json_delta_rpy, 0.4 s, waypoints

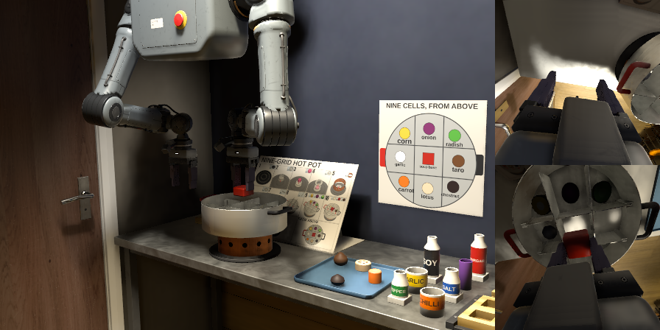R 188 -6 218, 0 0 -100, -2 -100 0, 46. L 184 265 197, 0 0 -100, -1 -100 0, 80. Base. Camera -1078 -1147 540, 74 66 -15, 66 -75 -3

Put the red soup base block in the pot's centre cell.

{"right": {"position": {"x": 0.3, "y": 0.4, "z": -45.9}, "grip": 0.44}, "left": {"position": {"x": 0.2, "y": 0.1, "z": 0.0}}}
